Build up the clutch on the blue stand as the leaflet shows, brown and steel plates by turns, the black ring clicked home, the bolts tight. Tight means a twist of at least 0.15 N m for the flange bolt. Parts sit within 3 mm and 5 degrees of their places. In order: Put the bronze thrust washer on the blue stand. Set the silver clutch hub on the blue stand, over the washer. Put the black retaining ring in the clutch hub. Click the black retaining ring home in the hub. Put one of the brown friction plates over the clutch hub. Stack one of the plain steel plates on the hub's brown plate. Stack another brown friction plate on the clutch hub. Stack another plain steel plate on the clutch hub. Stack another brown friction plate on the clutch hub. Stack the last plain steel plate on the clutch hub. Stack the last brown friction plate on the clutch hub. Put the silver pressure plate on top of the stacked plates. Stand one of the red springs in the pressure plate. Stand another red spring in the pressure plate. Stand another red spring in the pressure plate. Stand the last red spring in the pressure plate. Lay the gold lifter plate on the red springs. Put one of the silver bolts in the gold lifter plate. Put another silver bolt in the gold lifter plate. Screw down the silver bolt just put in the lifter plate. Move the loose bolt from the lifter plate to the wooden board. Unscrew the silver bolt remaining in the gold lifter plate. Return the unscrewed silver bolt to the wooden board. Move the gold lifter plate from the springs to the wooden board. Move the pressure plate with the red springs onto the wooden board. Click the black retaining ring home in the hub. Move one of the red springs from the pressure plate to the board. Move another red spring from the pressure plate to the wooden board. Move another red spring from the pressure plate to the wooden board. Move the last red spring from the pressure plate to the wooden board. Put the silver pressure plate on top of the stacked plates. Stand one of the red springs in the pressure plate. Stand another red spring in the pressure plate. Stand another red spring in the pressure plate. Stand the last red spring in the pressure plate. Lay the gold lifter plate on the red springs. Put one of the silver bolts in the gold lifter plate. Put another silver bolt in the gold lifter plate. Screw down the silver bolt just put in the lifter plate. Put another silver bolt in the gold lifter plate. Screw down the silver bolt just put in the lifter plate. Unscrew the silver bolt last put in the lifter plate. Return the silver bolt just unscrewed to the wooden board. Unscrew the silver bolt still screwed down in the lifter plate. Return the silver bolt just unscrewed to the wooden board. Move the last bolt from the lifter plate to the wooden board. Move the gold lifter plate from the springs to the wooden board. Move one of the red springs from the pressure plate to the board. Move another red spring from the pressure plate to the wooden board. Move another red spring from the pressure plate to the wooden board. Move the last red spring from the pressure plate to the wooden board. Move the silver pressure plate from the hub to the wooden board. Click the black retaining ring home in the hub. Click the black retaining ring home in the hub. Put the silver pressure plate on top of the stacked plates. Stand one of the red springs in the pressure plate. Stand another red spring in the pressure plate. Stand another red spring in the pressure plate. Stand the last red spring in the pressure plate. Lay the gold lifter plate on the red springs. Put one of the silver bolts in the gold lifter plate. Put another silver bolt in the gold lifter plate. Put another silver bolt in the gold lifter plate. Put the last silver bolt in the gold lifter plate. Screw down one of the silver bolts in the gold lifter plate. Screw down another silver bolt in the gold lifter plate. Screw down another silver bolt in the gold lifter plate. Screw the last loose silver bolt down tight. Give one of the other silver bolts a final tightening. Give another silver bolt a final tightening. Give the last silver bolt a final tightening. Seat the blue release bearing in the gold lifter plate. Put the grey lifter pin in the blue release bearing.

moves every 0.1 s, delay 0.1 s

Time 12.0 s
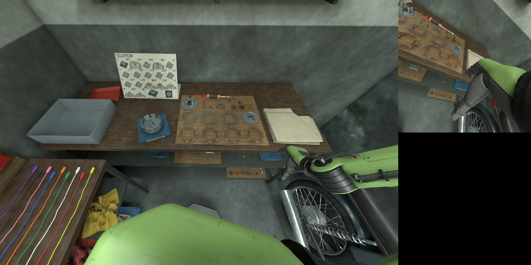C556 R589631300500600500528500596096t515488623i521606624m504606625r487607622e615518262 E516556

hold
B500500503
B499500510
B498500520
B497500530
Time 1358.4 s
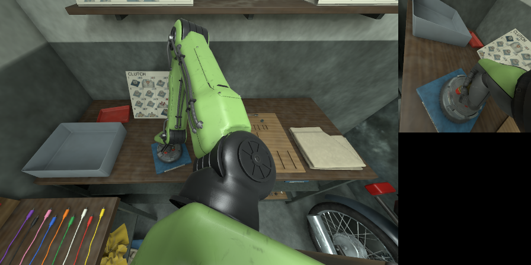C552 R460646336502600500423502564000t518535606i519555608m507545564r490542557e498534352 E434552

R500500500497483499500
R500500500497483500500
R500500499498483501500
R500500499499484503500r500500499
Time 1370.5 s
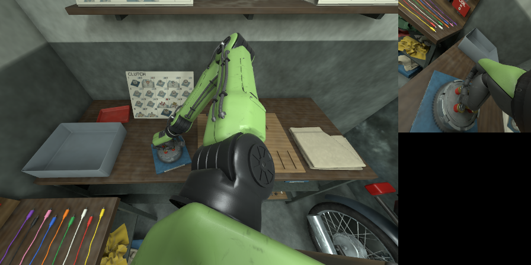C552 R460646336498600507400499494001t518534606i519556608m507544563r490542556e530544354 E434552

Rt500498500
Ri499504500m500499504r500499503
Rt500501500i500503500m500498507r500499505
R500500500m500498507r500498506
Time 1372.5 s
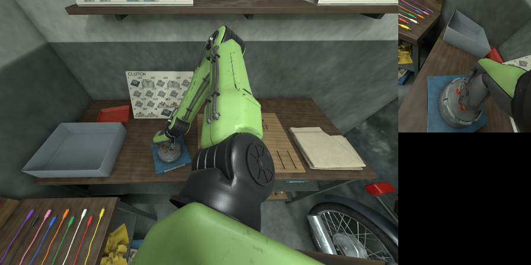C552 R460646336503600497404504529005t518532606i518562608m507543574r490540566e522540355 E434552

Ri501494500
Ri501494500
Rt500497500i501494500
R500500500t500499499i500498498
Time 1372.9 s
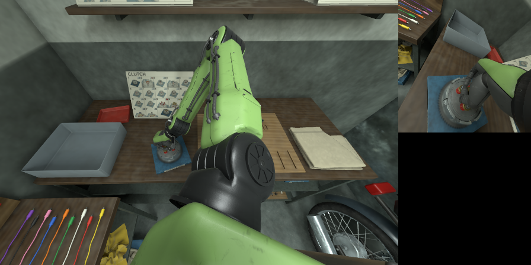C552 R460646336503600497404504529000t518536607i519556609m507543574r490540566e522540355 E434552

Rt500503497i500497496m500500498r500501498
Rt500503498m500500497r500500497
R501500499500499500500t501504498i501495498m500500497
R500499499501493502500t500504498m500500497r500500497
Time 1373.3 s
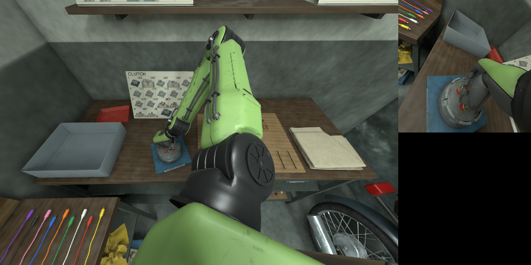C552 R460646336503600497404504529000t518535606i519556607m507543571r490540564e522540355 E434552

R500499499502488503500t500505498i501494498m500500497r500500497
R501500499504485503500t500506497i501493497m500500497
R501500499505484502500m500500497r500500497
R500500499506485501500m500500497
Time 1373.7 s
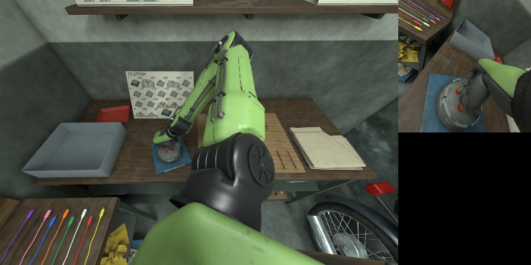C552 R460646336500600501401500511000t518535606i519555608m507543568r490540561e528543355 E434552

R500500499506486500500t500505498i501495497
R500500499504491500500t500502499i500498499m500500501r500500501
Rt500499500i500501500m500500502r500500502
Rt500498500i500502500
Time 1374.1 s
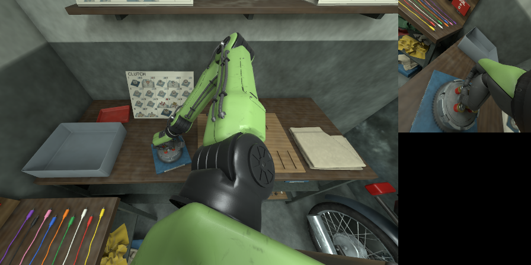C552 R460646336499600508400499495000t517535606i519555608m507543566r490540559e529543355 E434552

Rt500496501i499504500
Rt500497500
Rt500499500i499505500m500500501r500500501
Ri500503500m500500502r500500503
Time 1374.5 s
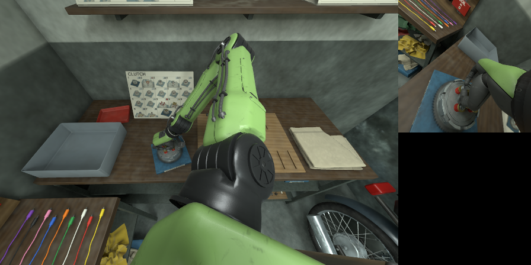C552 R460646336499600508400499495004t517532606i518559608m507544568r490540561e530544355 E434552

R500500500500501500500m499500505r500500504
R500500500497507500500m499500505
R500500501494514500500r500500502
R500500501493517499500m500500502
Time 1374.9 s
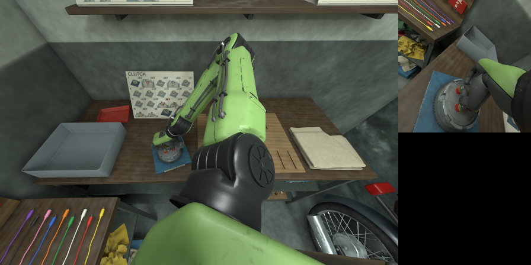C552 R460646336499600505400499502005t517532606i518562608m506543573r490540565e530544354 E434552

R500500500494517498500r500500501
R500500500496518497500
R500500500498518496500
R500500500500518496500
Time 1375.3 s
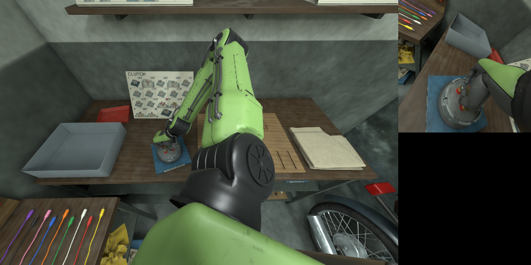C552 R460646336503600497404503528005t517532606i518562608m506543574r490540566e524541355 E434552

R500500500502518497500
R500499500503518499500
R500500499503518501500
R501500499503518503500
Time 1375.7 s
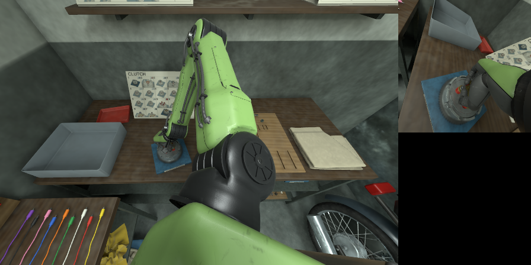C552 R460646336505600498415505553005t517532606i518562608m506543574r490540566e509535354 E434552

R501501499502517504500
R501501500500517506500
R501501500498516507500
R501500500498510505500
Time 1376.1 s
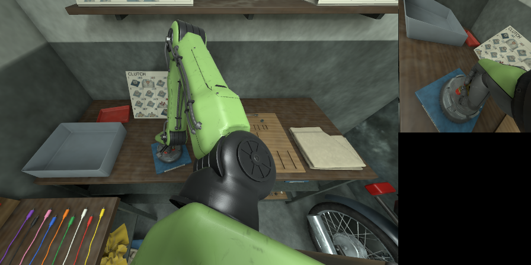C552 R461646336497600499432498573005t517532606i518562608m506543574r490540566e495535352 E434552

hold
hold
Rt500504500i500495500
Rt500505500
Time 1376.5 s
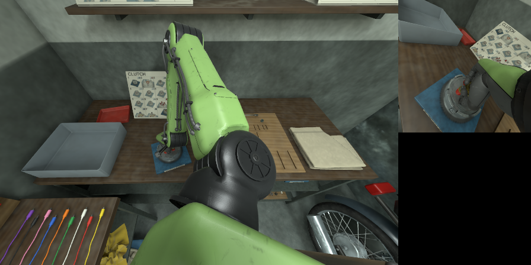C552 R460646336494600498437498577005t517532606i518562608m506543574r490540566e493536351 E434552

Ri500494499
Rt500498500i501494499
Ri501494500
Rt500499499i500499499
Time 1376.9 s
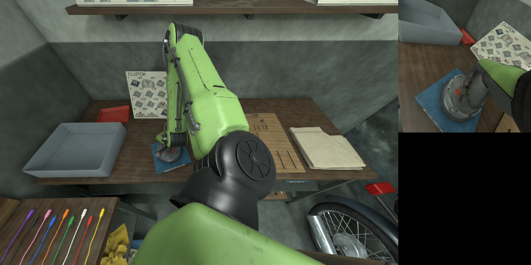C552 R460646336494600498436497577000t517534607i519555608m506543574r490540566e493536351 E434552

Rt500504498i500499498m500500499r500500499
Rt501505498m500500497r500500497
R500500499501499499500i501497499
R499500499502493497500t500503499i500497499m500500497r500500497
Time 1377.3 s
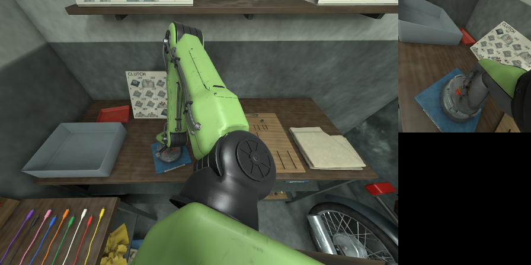C552 R460646336494600498436498577000t517535606i519556608m506543572r490540564e493536351 E434552

R499500499502486494500m500500497r500500497
R499500500500483493500m500500497
R500500500499482495500r500501498
R500499500498482496500t501503499m500501498
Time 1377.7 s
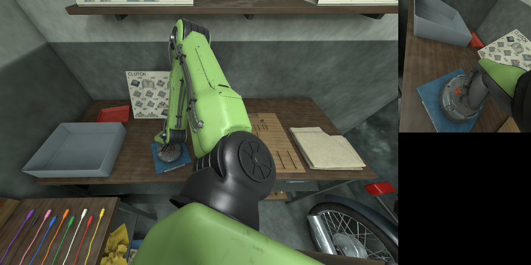C552 R460646336503600500422502563000t517535606i519555608m506543568r490540561e497535352 E434552

R500500500497482498500m500501498r500501499
R500500500497482500500t501504498i501496498m500501498r500501498
R500500500498482502500t501505498i501495498m500500497
R501499499499482504500t500506497m500500497r500501498
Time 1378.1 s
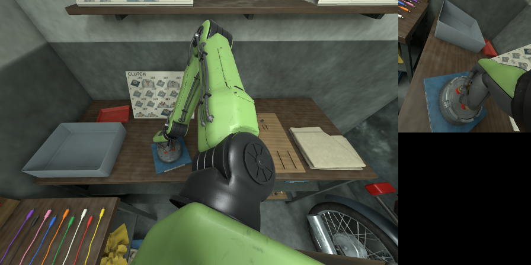C552 R460646336505600497408506539000t518535606i519556608m506544566r490542559e513536355 E434552

R500500499501482504500i501494497r500501498
R500500499503482504500m500501499
R500500499505483503500t501506497i501493497m500501499
R500500498507483502500
